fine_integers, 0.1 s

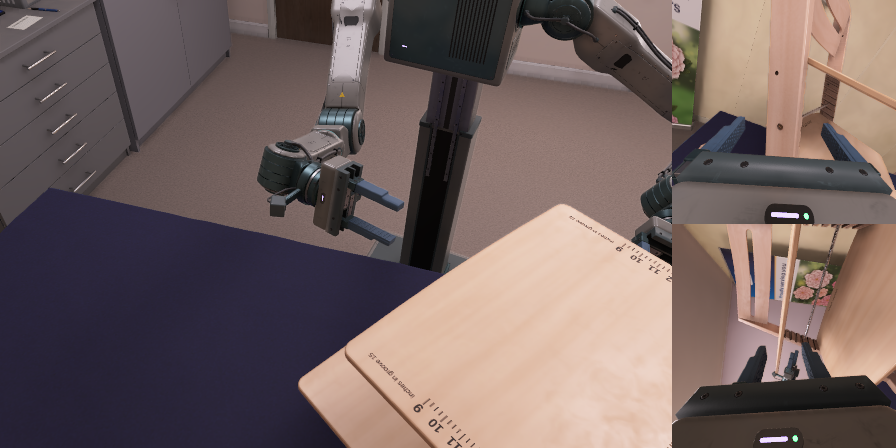R 768 109 518, 19 98 0, 21 -4 -98, 50. L 632 535 431, 99 12 -10, 15 -93 33, 110. Camera 1361 283 1067, -68 -30 -67, -42 91 2
76796,10855,51793,-15819,-178,-3226,4970,63232,53464,43140,21752,5122,20003,11000

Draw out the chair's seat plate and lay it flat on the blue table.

80071,14809,52144,-15637,1756,-2547,4970,63787,53820,43068,21093,5401,20592,11000
